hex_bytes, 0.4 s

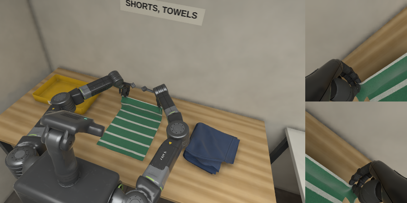R 110 886 889, -3 100 -7, 32 8 94, 0, tips 15 49 121, 26 57 125, 4 59 126, -13 52 122, -27 53 109. L -115 886 968, -3 100 -7, -33 -8 -94, 0, tips 14 -47 121, 20 -60 126, 4 -57 125, -12 -51 122, -28 -54 109. Base. Camera 1010, 5 69 72, 100 -8 0

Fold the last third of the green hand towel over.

8017979169897FE811FFF80080080080080080080080080080080080080080080080186991568080080BFFF800800800800800800800800800800800800800800800800800800
